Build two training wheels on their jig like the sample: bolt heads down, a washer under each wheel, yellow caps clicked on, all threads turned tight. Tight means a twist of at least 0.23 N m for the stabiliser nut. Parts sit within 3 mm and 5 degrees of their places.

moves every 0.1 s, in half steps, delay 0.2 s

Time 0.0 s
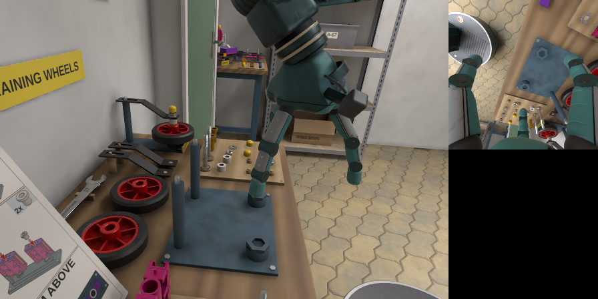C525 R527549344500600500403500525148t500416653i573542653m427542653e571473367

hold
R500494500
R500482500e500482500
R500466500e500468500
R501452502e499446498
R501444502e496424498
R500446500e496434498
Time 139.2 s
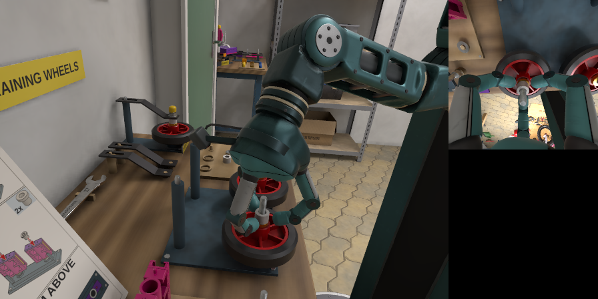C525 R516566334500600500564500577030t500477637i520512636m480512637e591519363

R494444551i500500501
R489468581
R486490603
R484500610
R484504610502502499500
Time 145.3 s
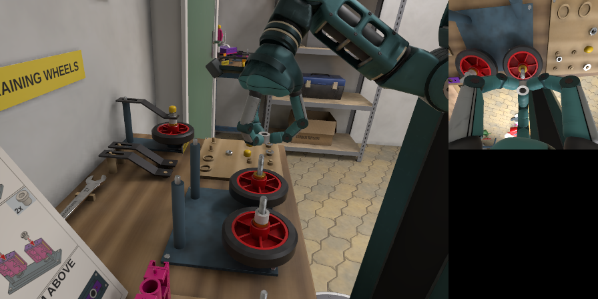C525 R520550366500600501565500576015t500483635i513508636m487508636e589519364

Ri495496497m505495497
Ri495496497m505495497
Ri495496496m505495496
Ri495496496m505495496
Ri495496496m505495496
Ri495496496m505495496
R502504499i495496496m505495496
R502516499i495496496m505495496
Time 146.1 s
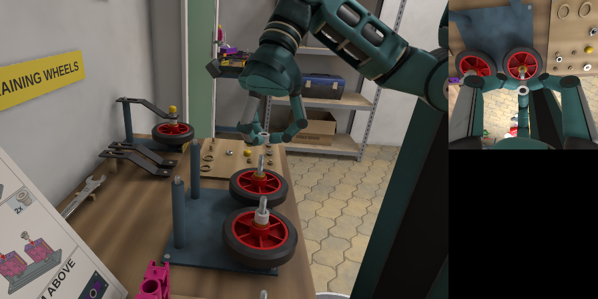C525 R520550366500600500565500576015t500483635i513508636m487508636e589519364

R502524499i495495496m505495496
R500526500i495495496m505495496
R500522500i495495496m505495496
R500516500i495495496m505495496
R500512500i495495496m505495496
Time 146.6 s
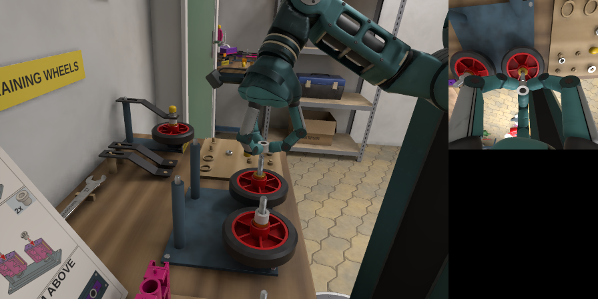C525 R520555366500600500565500576015t500483635i513508636m487508636e591519363

R500512500i495495497m505495496
R500508500i495495497m505495496
R500504500i495495496m505495496
Ri495495496m505495496
Ri495495496m505495496
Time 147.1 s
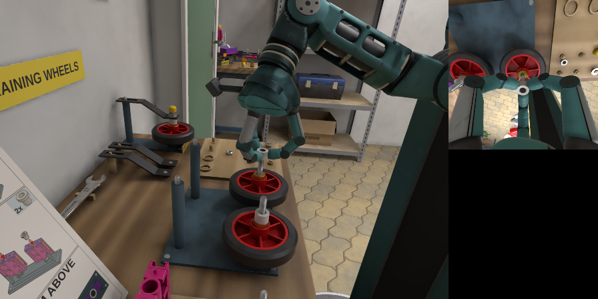C525 R520558366500600500565500576015t500483635i513508636m487508636e592519363

Ri496495496m505495496
R500508500i496495496m505495496
R500522500i496495496m505495496
R500534500i496495497m505495497
R500536500i496495497m504495497
R500530500i496495497m504495497
R500520500i496495497m505495496
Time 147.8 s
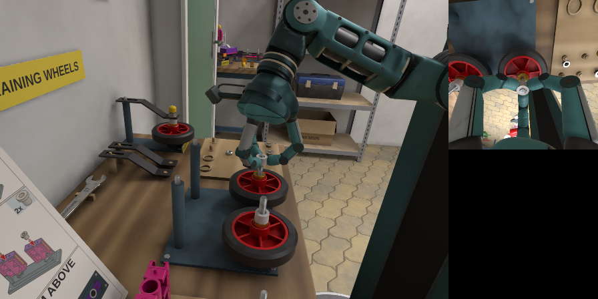C525 R520562366500600500565500576015t500483635i513508636m487508636e593519363

R500510500i496495497m505495496
Ri496495497m505495496
Ri496495496m504495496
Ri496495497m504495497
Ri496495497m504495497
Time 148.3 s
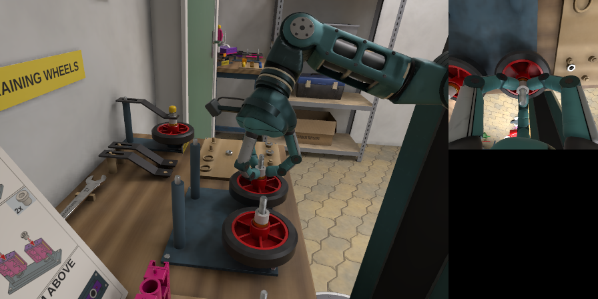C525 R520566366500600500565500576015t500483635i513508636m487508636e594519362

Rt500502499i498497498m502497498
Rt500500501i499500500m501500500
Rt500499500i501500500m499500500
Rt500498500i501501500m499501500
Rt500497500i502501500m498501500
Rt500497500i503501500m498501500
Rt500492500i508505500m492505500
Rt500488502i512507501m488507501
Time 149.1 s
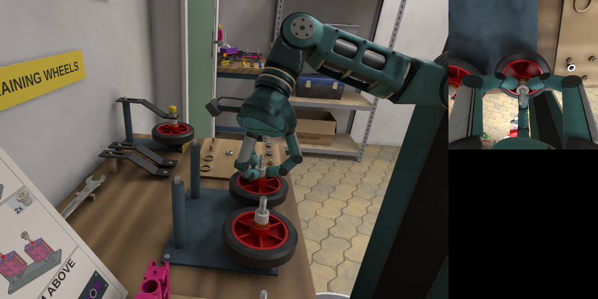C525 R520566366500600500565500576020t500480636i515509636m485509636e594519362

Rt500486507i515509508m484509508
Rt500488508m488507508
Ri507504506
hold
hold
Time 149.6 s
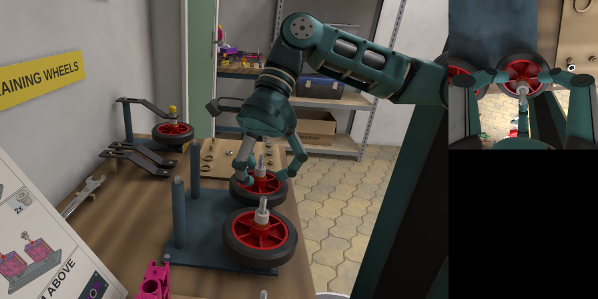C525 R520566366500600500565500576054t500465642i530518642m469518642e594519362

hold
hold
hold
hold
hold
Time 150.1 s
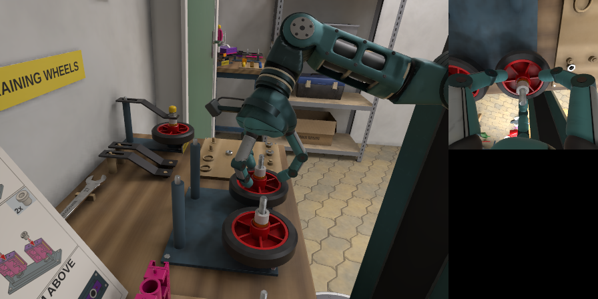C525 R520566366500600500565500576059t500462644i533519644m467519644e594519362

R500488500
R500468500
R497444500500496503500
R497424500502490509500
R481420509506484513500
R453430525509482516500
R422452539507480517500
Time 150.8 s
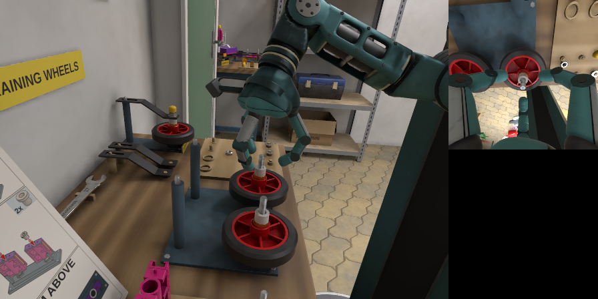C525 R519556366497600501562501578059t500462644i533519644m467519644e592519363

R406476545507480517500
R402492549507480517500
R402496549507480517500
R402496549509480519500
R403496547509480519500
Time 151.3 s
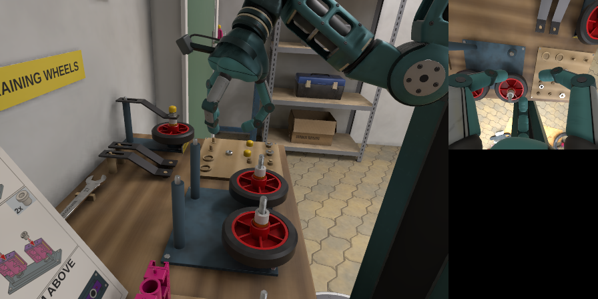C525 R500545376481598506547504588059t500462644i533519644m467519644e576518368

R405498549509480519500
R403502550509480519500
R409522545507480520500
R424550537507480520500
R450574525509482519500
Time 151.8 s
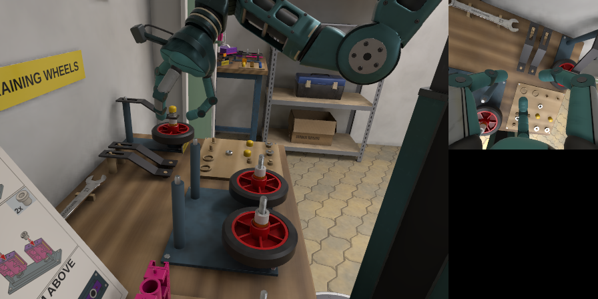C525 R474544388464593508530504595059t500462644i533519644m467519644e558511377

R478588511507482517500
R497586503508486515500
R504574499505490512500
R503548500502494506500
R503522500
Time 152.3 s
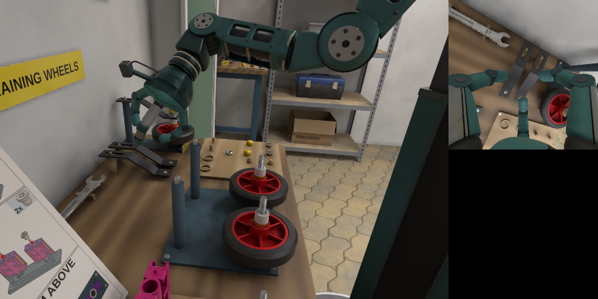C525 R462562394449586506514501599059t500462644i533519644m467519644e553509380

hold
hold
hold
Rt500502503i498499501m502499501
hold
Ri498499501m502499501
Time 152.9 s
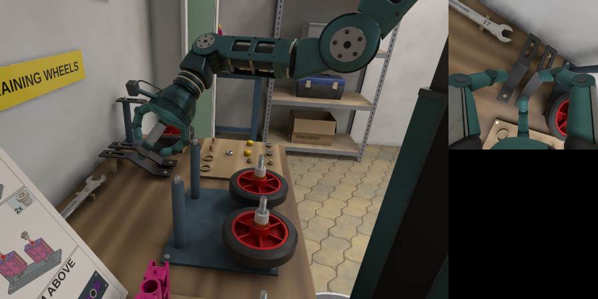C525 R462568394447585506511500599059t500462644i533519644m467519644e554509381

Rt500502502i498499501m502499501
Rt500502502i498499501m502499501
Rt500502502i498499501m502499501
Rt500500502i498499501m502499501
Rt500499502i498499501m502499501
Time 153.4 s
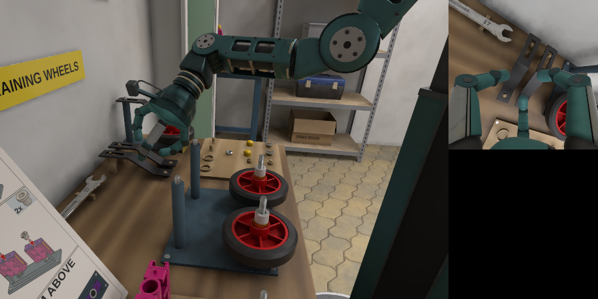C525 R462568394447585506511500599053t500465649i530517646m470518646e554509381

Rt500498502i498499501m502499501
Rt500498502i498499501m502499501
Rt500498502i498499501m502499501
Rt500498501i498499501m502499501
Ri498499501m502499501
Ri498499501m502499501
R497502500i498499501m502499501
R494508500i498499501m502499501
R489516499501500502500i498499501m502499501
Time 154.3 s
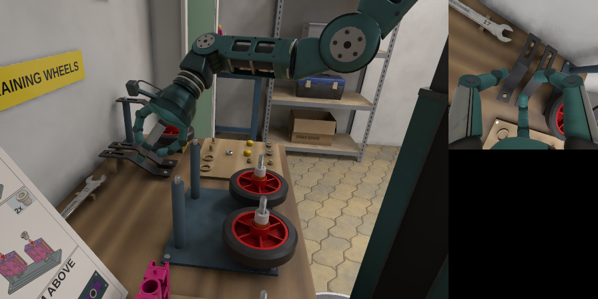C525 R462568394447585506511500599049t500462652i526515649m474515648e554509381

R487518501i498499501m502499501
R489518502i498499501m502499501
R490514501i498499501m502499501
R492510499i497499501m503499501
R494506500m503499501
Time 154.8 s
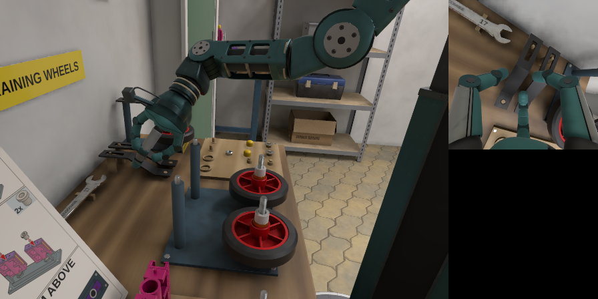C525 R460572394447584506511500599045t500461652i523513650m477514650e551507382

R499504498i497499501
R499502498i497499501m503499501
hold
Ri497499500m503499500
Ri497499500m503499500
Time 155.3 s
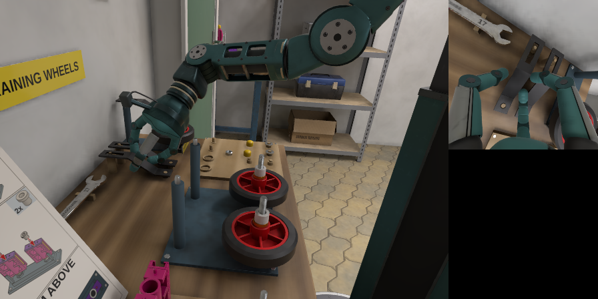C525 R459574394447584506511500599039t500461652i519511651m481511651e549506382

Rt500505501i498499501
Rm501499501
Rt500506500i500500501m500500501
Rt500506499
Rt500506499
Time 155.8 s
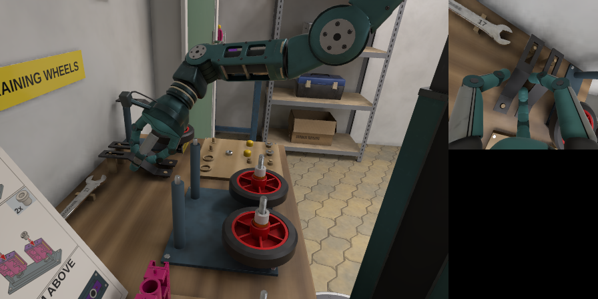C525 R459573394447584506511500599032t500466653i517510653m483510652e549506382

Rt500508498
Rt500508498i500500499
Rt500509497
Rt500509497i501500499
Rt500510497i500500499m501499500
Rt500509497i499499499
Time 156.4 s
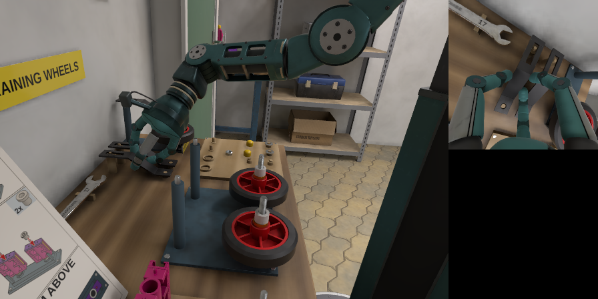C525 R459573394447584506511500599031t500470653i518510653m482510653e549506382

hold
hold
R500484500
R500468500
R500448500
R503434500
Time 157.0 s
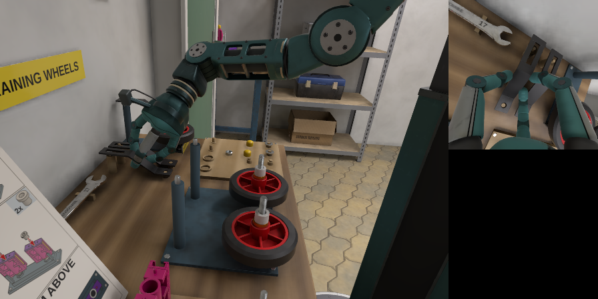C525 R458571394447584506511500599031t500470653i518511652m482510653e550506382

R502416499
R503404497
R511400488
R520406474
R540430452
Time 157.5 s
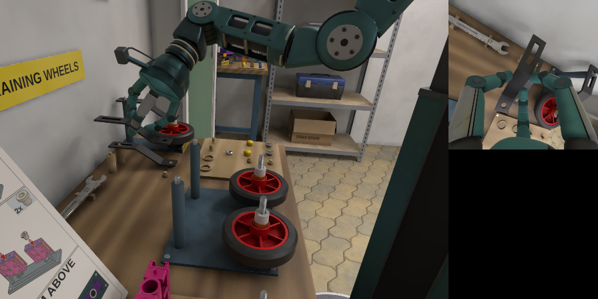C525 R459551393446584506511500599031t500470653i518511652m482510653e552508381

R555456433
R567482422
R570494420
R572502418
R569502418
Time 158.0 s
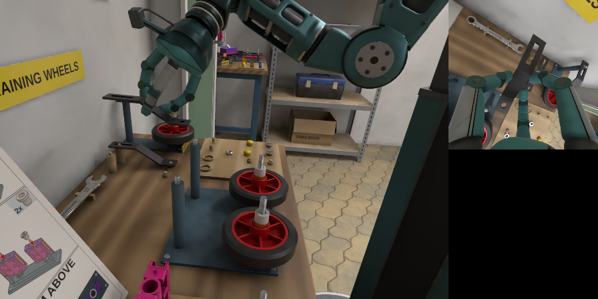C525 R472538378447584506511500599031t500470653i518511652m482510653e561513374

R568502419
R569504421
R569504421
R569504421
R561504428
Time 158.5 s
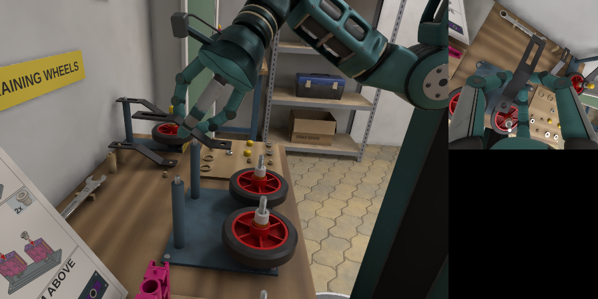C525 R490539357447584507511499599031t500470653i518511652m482510653e581518365

R552510441
R532522464
R515530484
R503524495
hold
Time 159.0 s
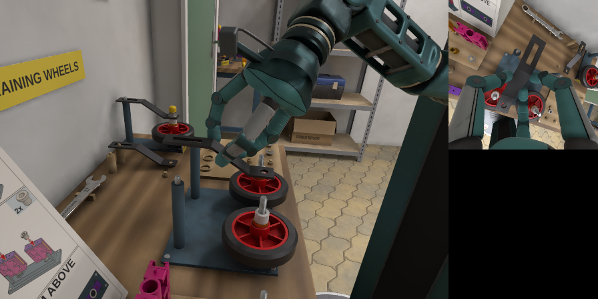C525 R503543343447584507511499599031t500470653i518511652m482510653e596519364

hold
hold
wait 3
R499502487499500498500
R497506476500500497500
R497512476502500496500
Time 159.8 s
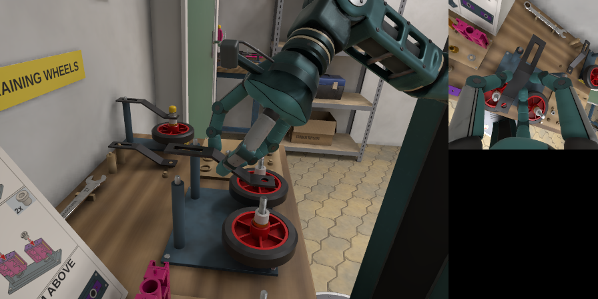C525 R503545342447584506511500599031t500470653i518511652m482510653e598519364

R498514483
R499510490
R500502497
hold
hold
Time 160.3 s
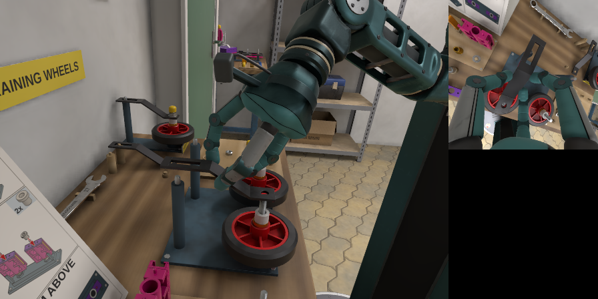C525 R503547338448585507511499599031t500470653i518511652m482510653e596519365

hold
R500500500502502499500
R502502499
R502504499
R500508500
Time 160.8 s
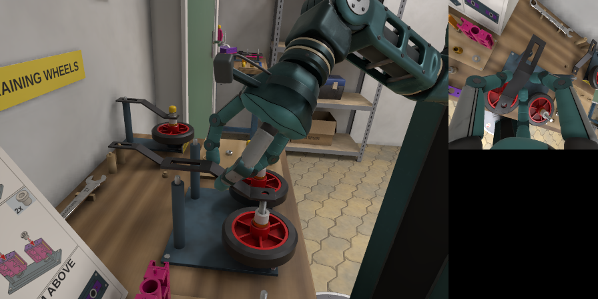C525 R503547338449586507512499599031t500470653i518511652m482510653e596519365

R500510500
R500510500
R500512500
R500512500
R501510502
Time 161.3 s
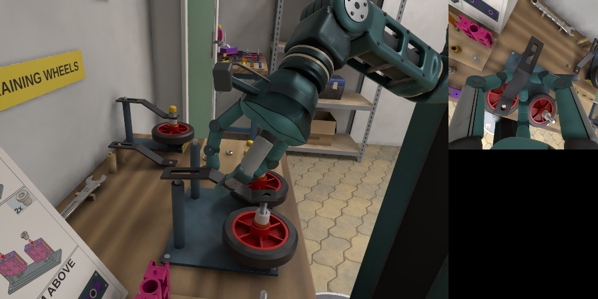C525 R503550338449586508512498599031t500470652i519511652m482510653e596519365

R503512500t500499501
R502514499t500497501m503498498
R500516497t500494502
R499516496m501499499
R499512498t500498501m499500501
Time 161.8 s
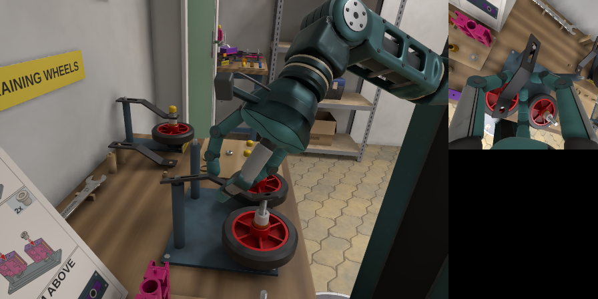C525 R503552338449586508512498599030t500470653i519511652m484509652e597519365

Rt500502500
Rt500503499
hold
R500500500
Rt500495500i504502501m497501500
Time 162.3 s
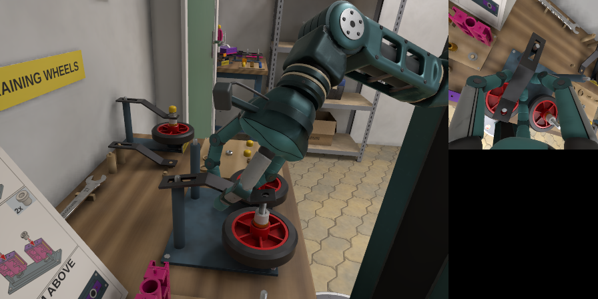C525 R503555338449586508512498599030t500469653i517510652m483510653e598519365

Rt500495500
Rt500495500i504502501
Rt500495500m497502500
Ri502501500
hold
hold
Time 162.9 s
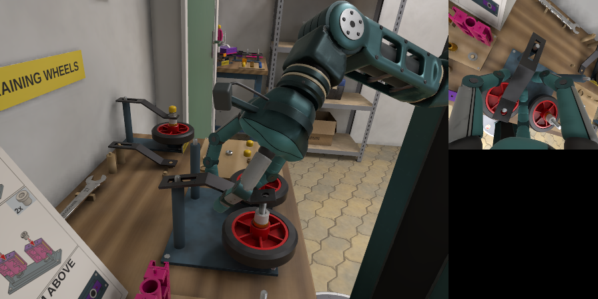C525 R503555338449586508512498599038t500464653i521512652m480511653e598519365

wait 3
R504494502m499500500
R507488502
R513482502
R513474502
R505458506
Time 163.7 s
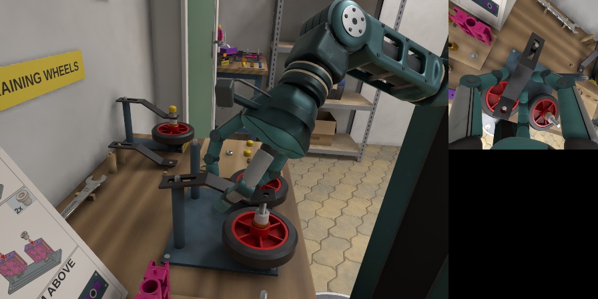C525 R504553338449586508512498599042t500462653i522513652m478513653e598519365

R495446515
R476446540
R459458565500500500500
R445480583
R440500592
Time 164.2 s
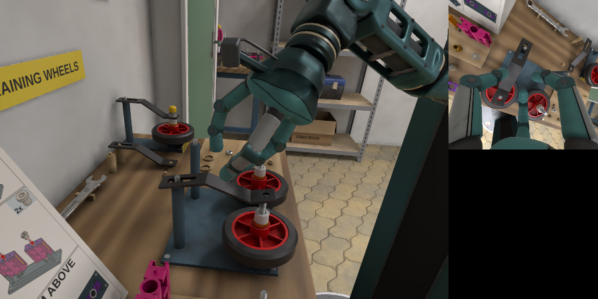C525 R504543342449586508512498599043t500462653i522513652m478513653e595519364

R438510597500500500500
R441512597500500503500
R443512595
R441512594
R440510595
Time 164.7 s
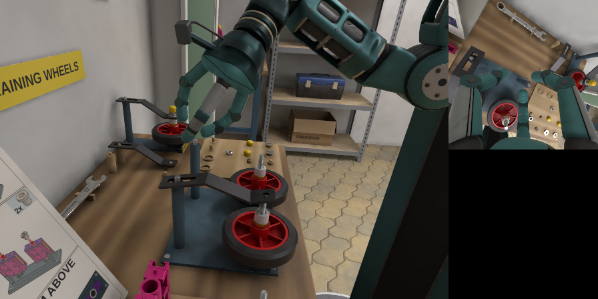C525 R489542365448585507512499599043t500462653i522513652m478513653e580518366

R440512595500500500500
R441512594
R443516593
R448534586501500502500
R455556574
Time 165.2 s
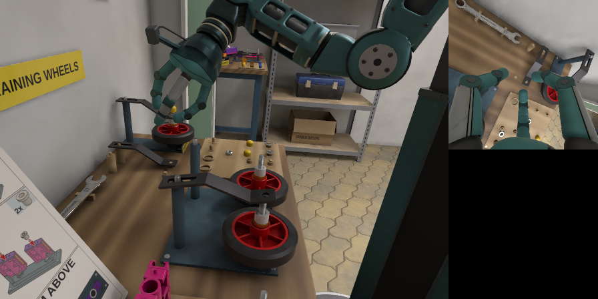C525 R473545390448585506511500599043t500462653i522513652m478513653e563513377

R471576546
R487586519498500501500
R500580503
R502564499501500502500
R502534499
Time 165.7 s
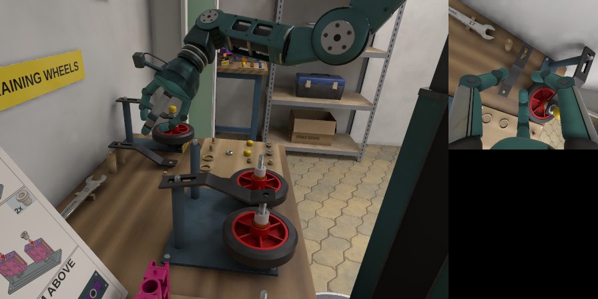C525 R463560406447585505511500599043t500462653i522513652m478513653e552507386

R502512499
hold
hold
hold
R494508500
R487516501500502500500
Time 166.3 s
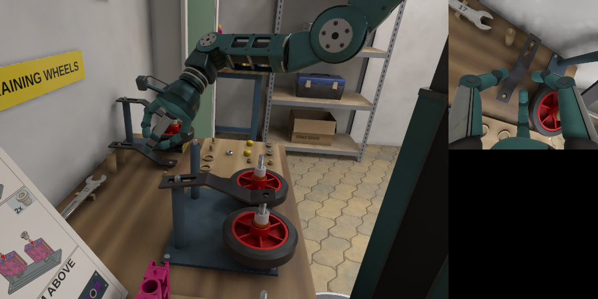C525 R463569406446584506511500599043t500462653i522513652m478513653e552506387

R484520500
R487520501
R490514501
R494508500
R497504497
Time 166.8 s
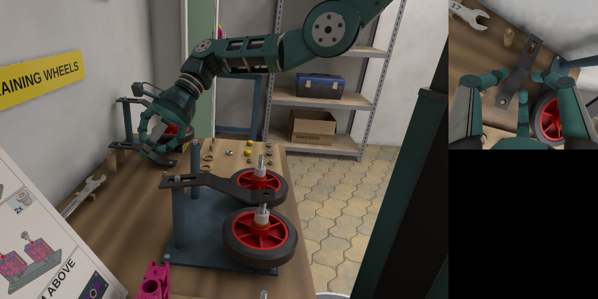C525 R461572406447584506512500599043t500462653i522513652m478513653e548504388

hold
R500500497
hold
hold
hold
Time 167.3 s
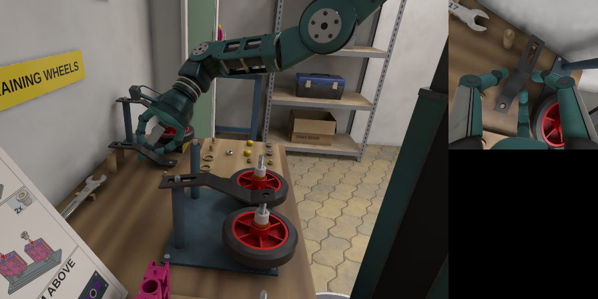C525 R460573405446584506512500599043t500462653i522513652m478513653e547503388

Rt500506500i497499501m503498500
hold
Rt500506500m503498500
Rt500505500i496498500m503498500
Rt500505499i497498499
R500500500t500508498
Rt500509498i498499499m502499499
Rt500509497i497498498m503498498
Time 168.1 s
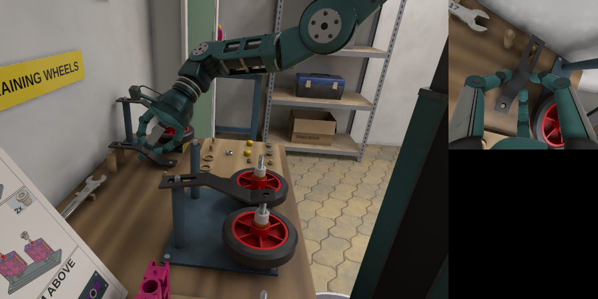C525 R460573405447584506512500599032t500469653i518510653m482511653e547503388

Rt500509497m504498498
Ri496498498m505497498
Rt500509497i495497498
hold
R500496500
R501484502
R503468500
R512454492
R530448479
R553446464
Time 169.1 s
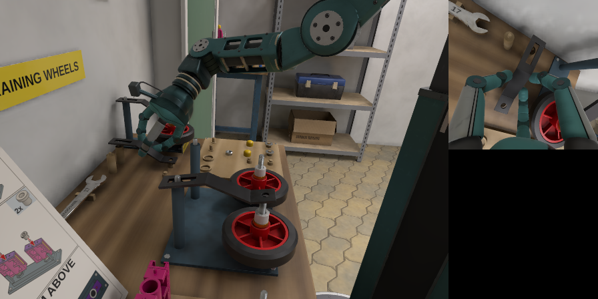C525 R460570405447584507512500599030t500470653i517510652m482510653e548504388

R573448452
R582450444
R586452443
R586452443
R584452445
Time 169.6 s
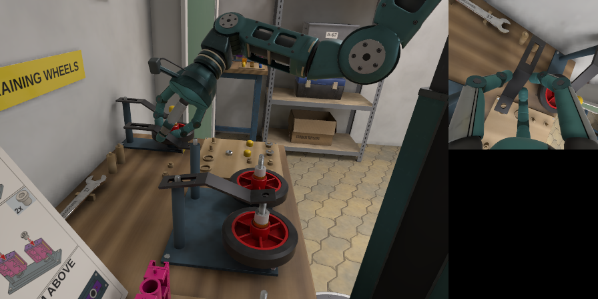C525 R474557396447584507512500599030t500470653i517510652m482510653e565514378

R583454443
R582456444
R577460448
R567470455499498498500
R545496469
